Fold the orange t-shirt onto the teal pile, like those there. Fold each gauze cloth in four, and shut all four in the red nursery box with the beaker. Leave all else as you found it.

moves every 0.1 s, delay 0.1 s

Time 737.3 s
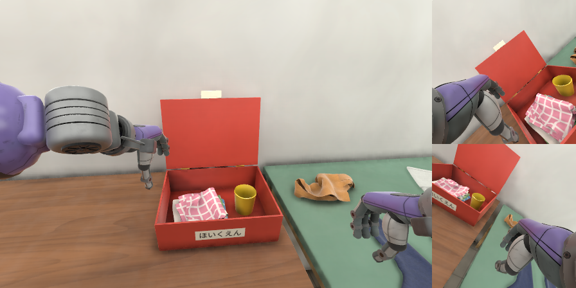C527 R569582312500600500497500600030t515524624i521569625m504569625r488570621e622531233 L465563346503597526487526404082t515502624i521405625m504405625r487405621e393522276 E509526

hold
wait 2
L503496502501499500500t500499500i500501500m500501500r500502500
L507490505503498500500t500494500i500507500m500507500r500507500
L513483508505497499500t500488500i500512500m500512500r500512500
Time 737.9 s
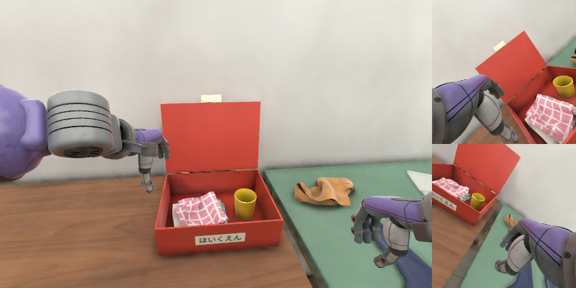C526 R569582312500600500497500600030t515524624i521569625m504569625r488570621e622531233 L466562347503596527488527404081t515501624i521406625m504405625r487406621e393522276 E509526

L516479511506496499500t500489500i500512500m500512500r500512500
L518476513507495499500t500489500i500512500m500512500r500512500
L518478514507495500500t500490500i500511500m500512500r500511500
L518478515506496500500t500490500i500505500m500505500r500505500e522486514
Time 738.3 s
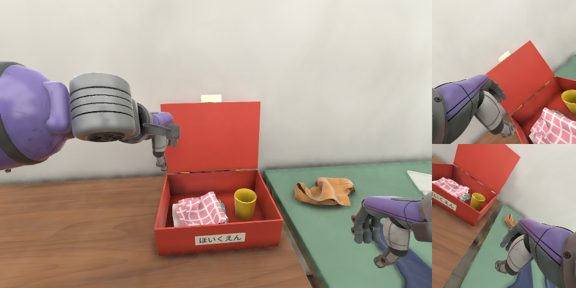C526 R569582312500600500497500600030t515524624i521569625m504569625r488570621e622531233 L473554352503594535494535407053t515488625i521421625m504420625r487420621e399519281 E509526

L518480516506496500500t500497500i500504500m500505500r500504500e520486512
L516481516506496499500t500497500m500502500
L516483516506496499500t500500499m500501500
L516483517505497500500t500494499i500504500m500502500
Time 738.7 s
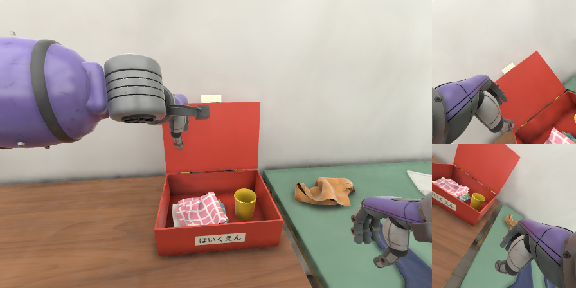C526 R569582312500600500497500600030t515524624i521569625m504569625r488570621e622531233 L480545359501590543499543410041t515482625i521426625m504426625r487426621e408514286 E509526

L516484518505497500500t500499500i500501500m500501500
L516484520505497500500t500494500i500503500m500502500
L516486521505497500500t500501501i500498500m500499500
L517485522505497500500t500501500m500499500e526492509
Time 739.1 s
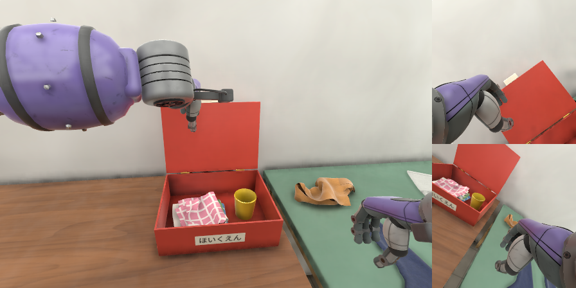C526 R569582312500600500497500600030t515524624i521569625m504569625r488570621e622531233 L486539367498587549503549413034t515478624i521429625m504428625r487426621e416512291 E509526

L517485523504497500500
L517485524504497501500
L515488524504497501500
L514489523504498500500
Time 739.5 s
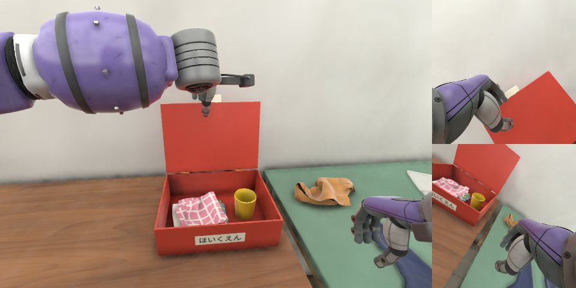C526 R569582312500600500497500600030t515524624i521569625m504569625r488570621e622531233 L493532377495585553507553416038t515480624i521427625m504427625r487426621e427509295 E509526

L512491522504498500500
L510493521
L508496520e519500504
L506498518e515499502
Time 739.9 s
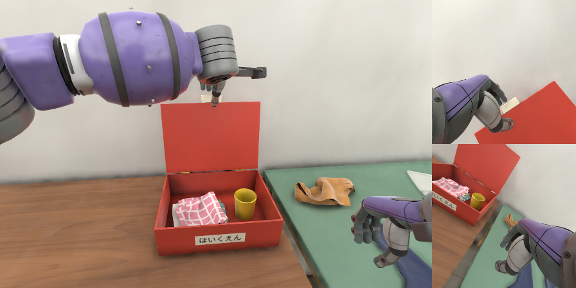C526 R569582312500600500497500600030t515524624i521569625m504569625r488570621e622531233 L497529386494582556508557418038t515480624i521427625m504427625r487426621e437510298 E509526

L503499516
L501501515
L499500515501500500500
L498501514
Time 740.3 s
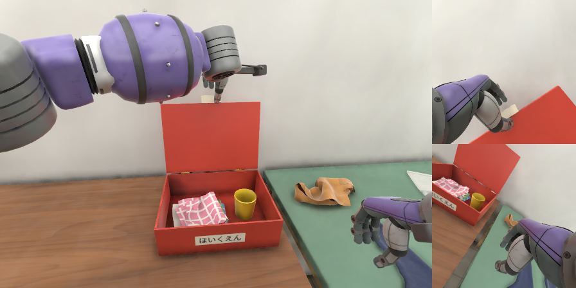C526 R569582312500600500497500600030t515524624i521569625m504569625r488570621e622531233 L499529393494582556508557418038t515480624i521427625m504427625r487426621e443510299 E509526

L496502513
L497502510
L497501507
hold
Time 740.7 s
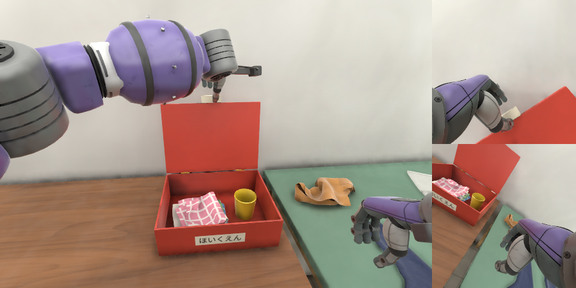C526 R569582312500600500497500600030t515524624i521569625m504569625r488570621e622531233 L497529398494582557508557418038t515480624i521427625m504427625r487426621e446512300 E509526

hold
hold
L499501501
L499502503
L499504504
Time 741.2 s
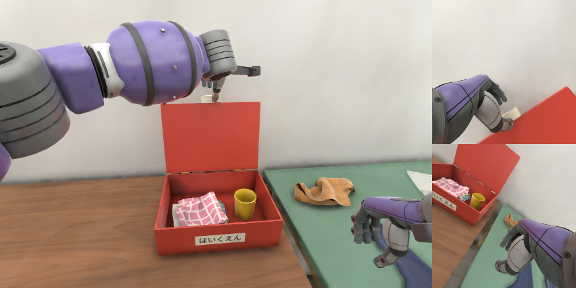C526 R569582312500600500497500600030t515524624i521569625m504569625r488570621e622531233 L497529398494582557508557418038t515480624i521427625m504427625r487426621e446513300 E509526

L500505504
L500507503
L500507501
L500508500
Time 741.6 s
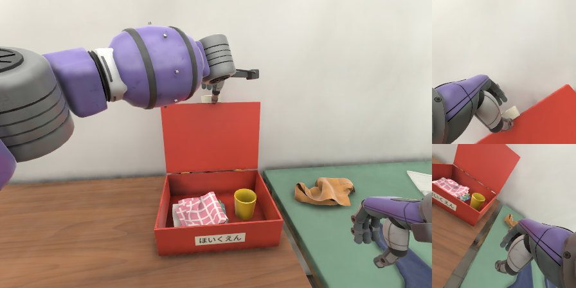C526 R569582312500600500497500600030t515524624i521569625m504569625r488570621e622531233 L497531400494582557508557418038t515480624i521427625m504427625r487426621e446514301 E509526

L500508500
L500508500
L500508500
L500508500
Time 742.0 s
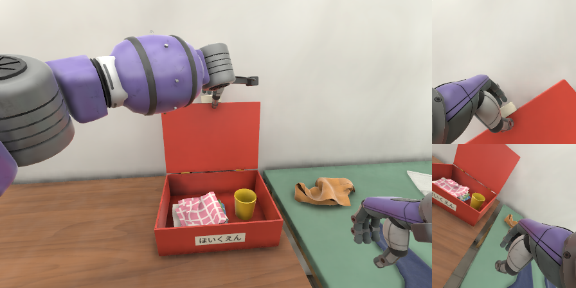C526 R569582312500600500497500600030t515524624i521569625m504569625r488570621e622531233 L497535400494582557508557418038t515480624i521427625m504427625r487426621e446516301 E509526

L500508500
L500507499
L500507498
L500506498e499499500
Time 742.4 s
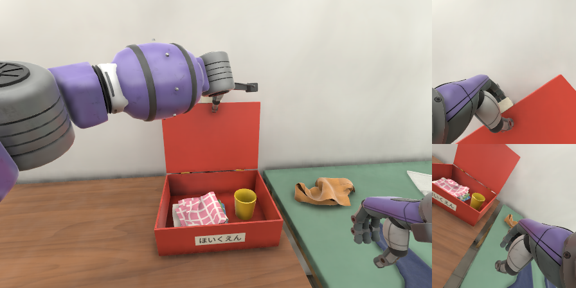C526 R569582312500600500497500600030t515524624i521569625m504569625r488570621e622531233 L497538400494582557508557419038t515480624i521427625m504427625r487426621e445517301 E509526

L500505499
hold
hold
hold
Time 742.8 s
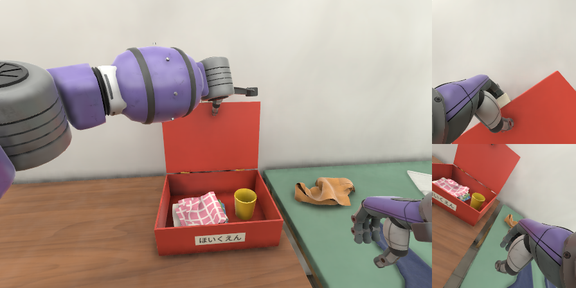C526 R569582312500600500497500600030t515524624i521569625m504569625r488570621e622531233 L497540399494582557508557419038t515480624i521427625m504427625r487426621e445517301 E509526

L500500499
L500499497
L501499495
L501498494
L501499493
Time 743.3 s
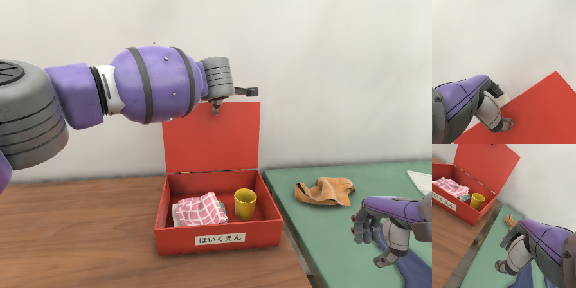C526 R569582312500600500497500600030t515524624i521569625m504569625r488570621e622531233 L497540398494582557508557418038t515480624i521426625m504427625r487426621e444517301 E509526

L501499492501500500500
L501499491
L500499491i501501500
L501499491
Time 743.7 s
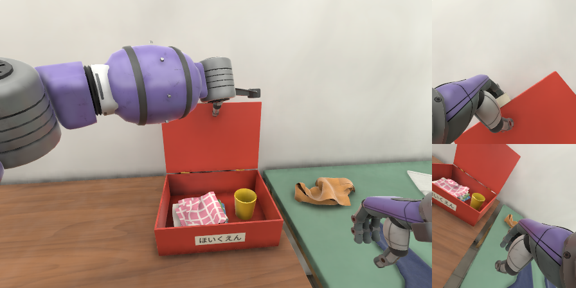C526 R569582312500600500497500600030t515524624i521569625m504569625r488570621e622531233 L497539394494581558508558419038t515480624i521426625m504427625r487426621e442516301 E509526

L501500491
L501500490501500500500
L501501489
L502501488
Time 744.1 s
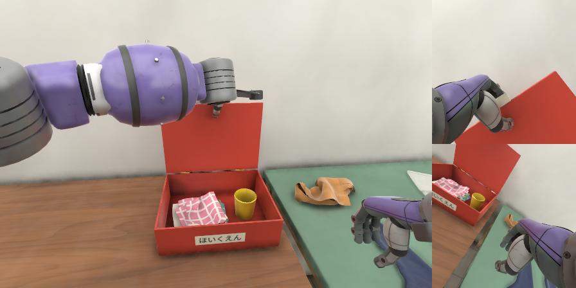C526 R569582312500600500497500600030t515524624i521569625m504569625r488570621e622531233 L498539390494581559508559420038t515480624i522427625m504427625r487426621e440515300 E509526

L502500488e496495498
L501500488i499501500e496495498
L501500487501500500500e496495498
L501501487
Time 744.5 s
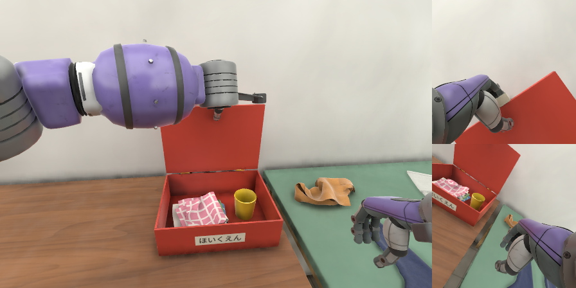C526 R569582312500600500497500600030t515524624i521569625m504569625r488570621e622531233 L498539386494581559508559420038t515480624i521427625m504427625r487426621e437514300 E509526

L502500488i500499500
L502501488
L501501488501500500500
L501502487
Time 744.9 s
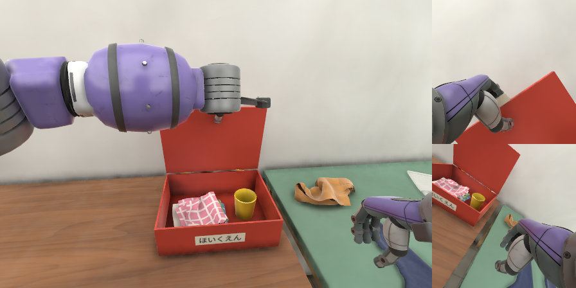C526 R569582312500600500497500600030t515524624i521569625m504569625r488570621e622531233 L499539380494580560508560420038t515480624i521426625m504427625r487426621e436513299 E509526

L501502487i500501500
L502503487
L502503488501500500500
L501503490
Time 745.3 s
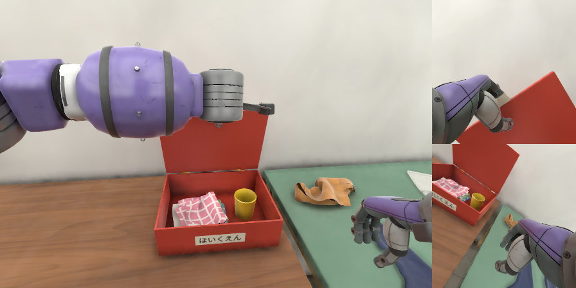C526 R569582312500600500497500600030t515524624i521569625m504569625r488570621e622531233 L500540375494579561508561421038t515480624i521427625m504427625r487426621e434513298 E509526

L501503493
L500502497
hold
L500500500
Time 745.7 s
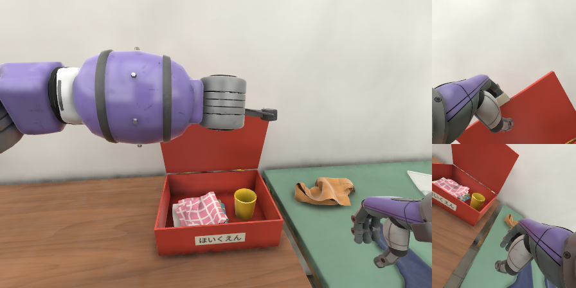C526 R569582312500600500497500600030t515524624i521569625m504569625r488570621e622531233 L500541372494579561508562422038t515480624i521427625m504427625r487426621e433514298 E509526

hold
L500500499
L500500497
L501501495
L501503492e501496499
L501505489501500500500
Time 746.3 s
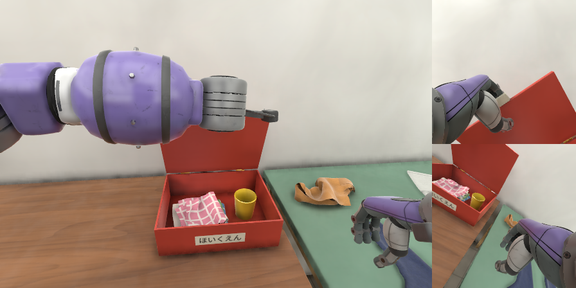C526 R569582312500600500497500600030t515524624i521569625m504569625r488570621e622531233 L500541371494579561508562422038t515480624i521427625m504427625r487426621e433514298 E509526

L501505486
L501505487
L502505488
L502506488501499501500
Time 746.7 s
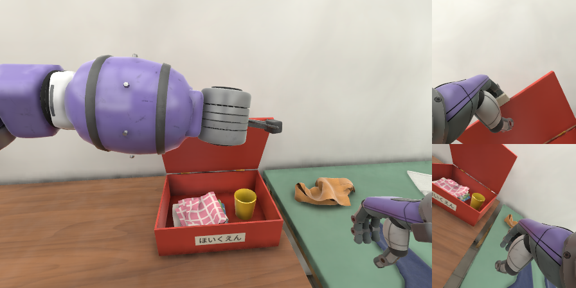C526 R569582312500600500497500600030t515524624i521569625m504569625r488570621e622531233 L501543366494578562508562422038t515480624i521427625m504427625r487426621e432513298 E509526

L502506487
L501506488501500500500
L501507488
L501508488
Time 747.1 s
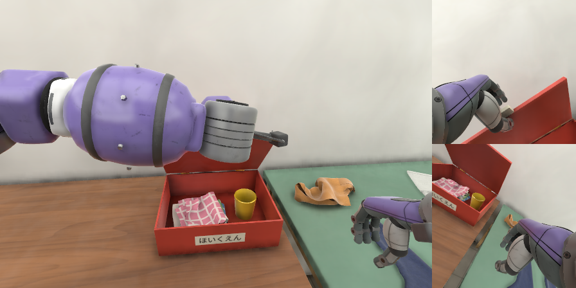C526 R569582312500600500497500600030t515524624i521569625m504569625r488570621e622531233 L501546361493577563508564423038t515480624i521427625m504427625r487426621e433514298 E509526

L502508489e503498500
L502508489501500500500e502498500
L501508489e502502501
L501508489
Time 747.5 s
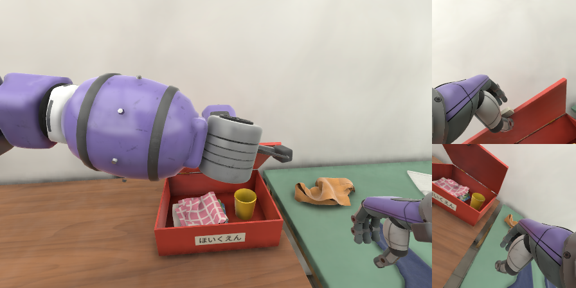C526 R569582312500600500497500600030t515524624i521569625m504569625r488570621e622531233 L502549356494577564508564424038t515480624i521427625m504427625r487426621e433514299 E509526

L501508489
L501508489501500501500
L501509490
L501510490501500500500
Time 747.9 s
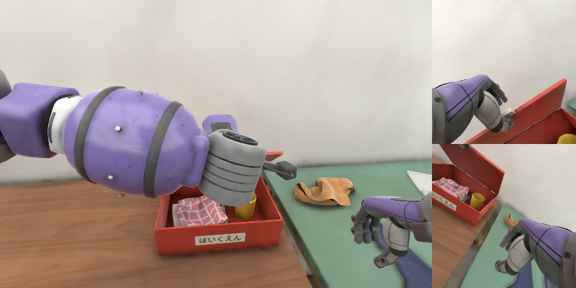C526 R569582312500600500497500600030t515524624i521569625m504569625r488570621e622531233 L503553351493576565508565425038t515480624i521427625m504427625r487426621e434516299 E509526

L501511490
L502510490
L502510491501500500500
L501510491e505501501
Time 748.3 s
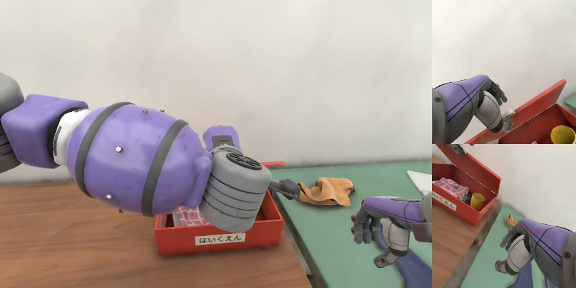C526 R569582312500600500497500600030t515524624i521569625m504569625r488570621e622531233 L503557347493575565508566425038t515480624i521427625m504427625r487426621e435518300 E509526

L501511491e504503502
L501510492e504505502
L501511492501500500500e506505502
L501513492
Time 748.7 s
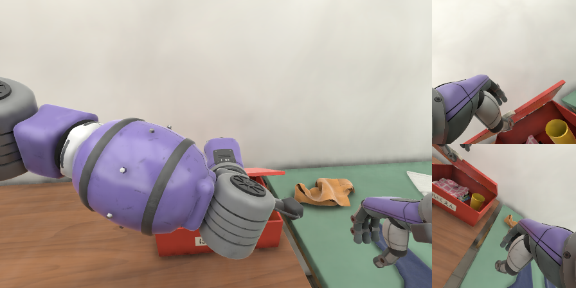C526 R569582312500600500497500600030t515524624i521569625m504569625r488570621e622530233 L504562344493575566508566426038t515480624i521427625m504427625r487426621e437520301 E509526

L501511492
L500512493t500499500
L501512493501500500500
L501512494
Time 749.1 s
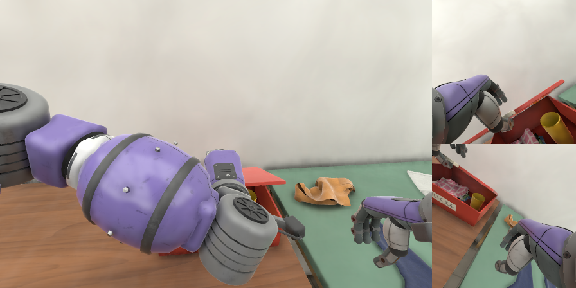C526 R569582312500600500497500600030t515524624i521569625m504569625r488570621e622531233 L504566341494574567508567426038t515480624i521427625m504427625r487426621e439523302 E509526

L501513494
L500513494
L501513494501500501500t500499501
L501513495e507505502
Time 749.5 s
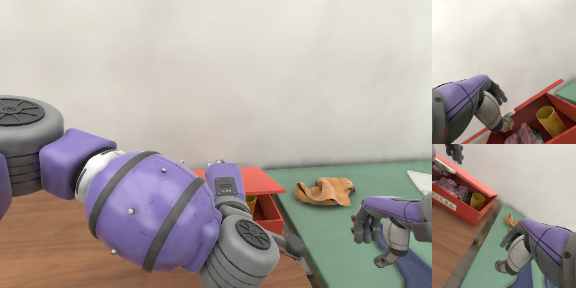C526 R569582312500600500497500600030t515524624i521569625m504569625r488570621e622531233 L504571338493574567508568427038t515480624i521427625m504427625r487426621e440526303 E509526

Re501500499 L500513496501499500500
L500512496
L501510497
L500509498t500500499
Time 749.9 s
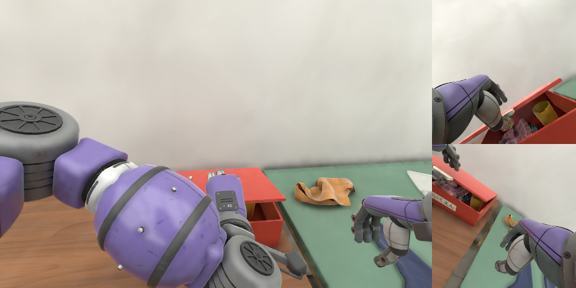C526 R569582312500600500497500600030t515524624i521569625m504569625r488570621e622531233 L504577336493572569508569428037t515479625i521427625m504427625r487426621e444529303 E509526

hold
hold
L500500500
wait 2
L500502499
L500504499
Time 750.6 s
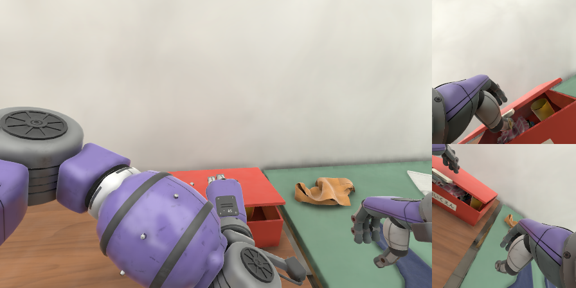C526 R569582312500600500497500600030t515524624i521569625m504569625r488570621e622531233 L505578336493573568508569428038t515480624i521427625m504427625r487426621e444530304 E509526

L500507499499500500500
L500508498
L500509498498500500500
L501509498
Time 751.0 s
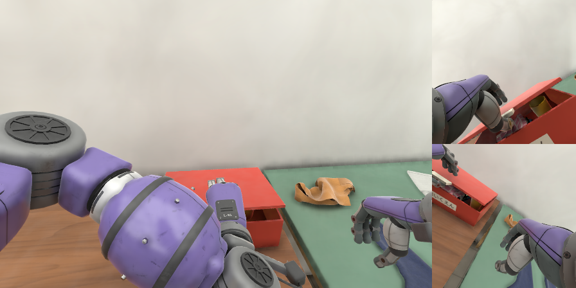C526 R569582312500600500497500600030t515524624i521569625m504569625r488570621e622531233 L505581335493573568508568427038t515480624i521427625m504427625r487426621e444532304 E509526

L501508499
L500507499
L500507499
L500506499499500500500
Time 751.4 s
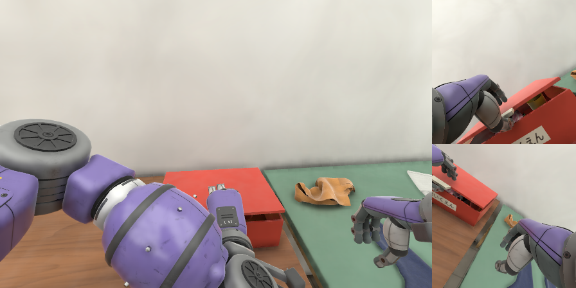C526 R569582312500600500497500600030t515524624i521569625m504569625r488570621e622531233 L505584335493574567508567426038t515480624i521427625m504427625r487426621e445535304 E509526

L500505500
L500505500
L500505499
L500505499
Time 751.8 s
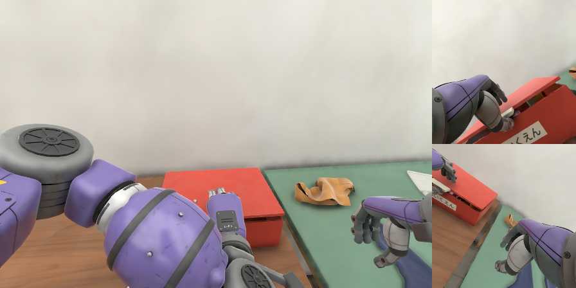C526 R569582312500600500497500600030t515524624i521569625m504569625r488570621e622531233 L505586335493575566508567426038t515480624i521427625m504427625r487426621e445536304 E509526

L500505499
L500504500
L500504500
L500504500
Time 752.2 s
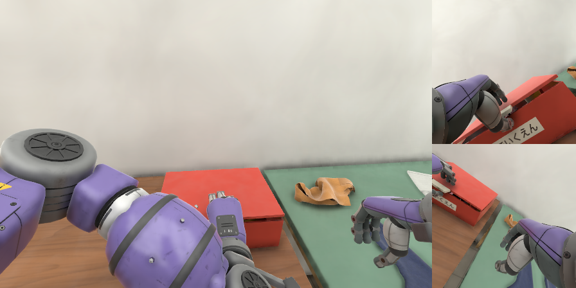C526 R569582312500600500497500600030t515524624i521569625m504569625r488570621e622531233 L505588334493575566508567426038t515480624i521427625m504427625r487426621e446538304 E509526

L500504499
L500504499
L500504499
hold
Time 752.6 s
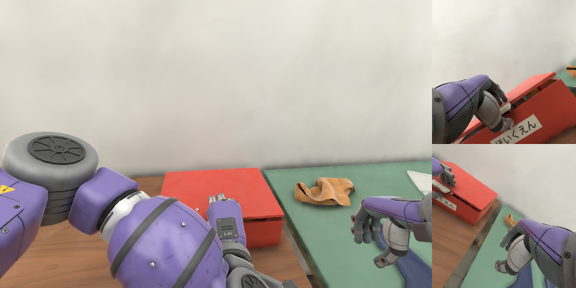C526 R569582312500600500497500600030t515524624i521569625m504569625r488570621e622531233 L505590334493575566508567426038t515480624i521427625m504426625r487426621e446539304 E509526

Lm500501500
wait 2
L500502501m500502500
L500503501
L500503500
L500504500e502499500
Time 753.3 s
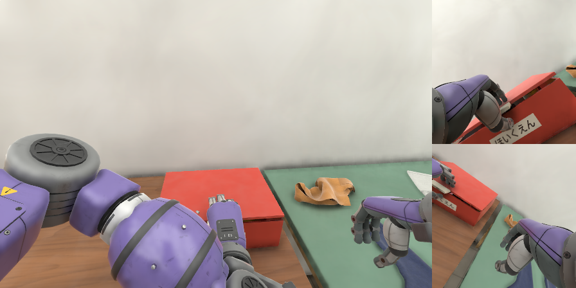C526 R569582312500600500497500600030t515524624i521569625m504569625r488570621e622531233 L505590334492574567508567426038t515480624i521426626m504426625r487426621e446539304 E509526

Lm500503500
L500504501
L500505501
Li501501499
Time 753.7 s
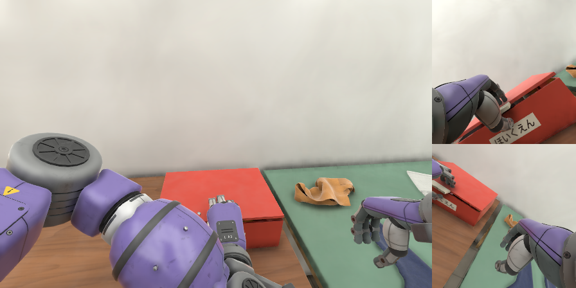C526 R569582312500600500497500600030t515524624i521569625m504569625r488570621e622531233 L505591334492574567508567427039t515480624i521426626m504425625r487426621e447539304 E509526

L500506501m500504499
hold
L500506500i500502500m500505500
L500506500
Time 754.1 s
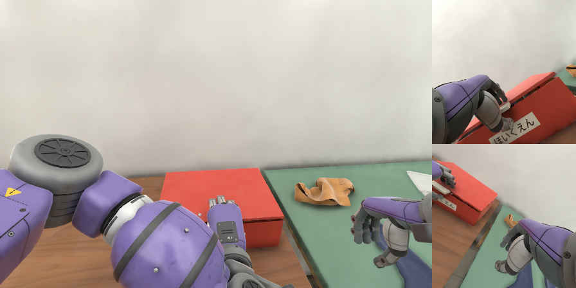C526 R569582312500600500497500600030t515524624i521569625m504569625r488570621e622531233 L505591334492574567508568427039t515480624i522426625m504425625r487426621e447540304 E509526

Lm500506500
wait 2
Lm500506499
L500505501
Li499501500
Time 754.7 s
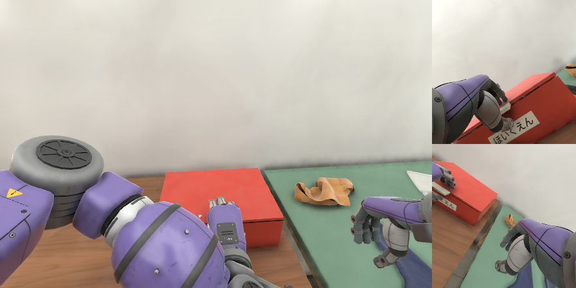C526 R569582312500600500497500600030t515524624i521569625m504569625r488570621e622531233 L505592334492574567508568427038t515480624i522427625m504426626r487426621e447540304 E509526

L499506500i499501501m500506499
L499506500
Lm501507499
L500506501i500501500
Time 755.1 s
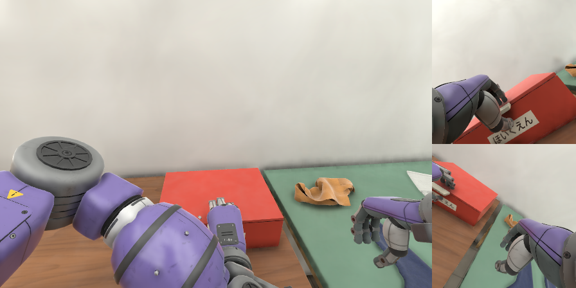C526 R569582312500600500497500600030t515524624i521569625m504569625r488570621e622531233 L505593334493574567508568427038t515480624i521427626m504425625r487426621e447541304 E509526

L500507501
hold
Lm500508499
Li500500499
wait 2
L499506501m501509499
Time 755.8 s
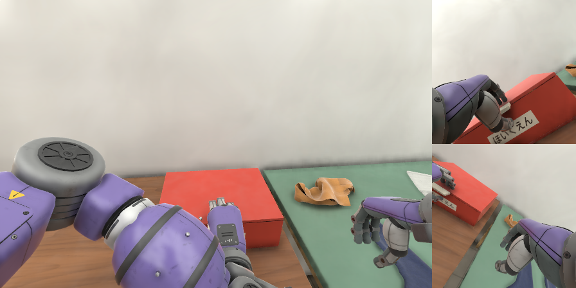C526 R569582312500600500497500600030t515524624i521569625m504569625r488570621e622531233 L505593334492573568508568427039t515480624i521426625m504425625r487426621e447541304 E509526

L499504501i500501500
L500502501
L500501501
L500500500m500508498
L500498500i500499500
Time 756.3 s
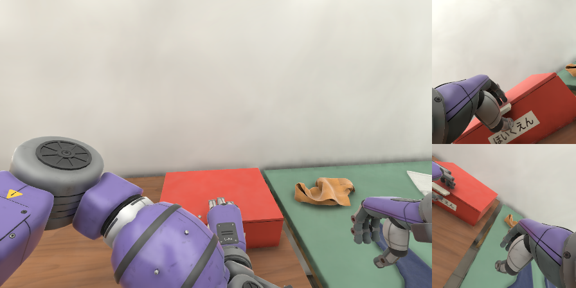C526 R569582312500600500497500600030t515524624i521569625m504569625r488570621e622531233 L505592334492574567508568427037t515480624i521427625m504427626r487426621e447540304 E509526

L500497499
L500497499
L501497498m500501500
L501497496499500499500m500497501
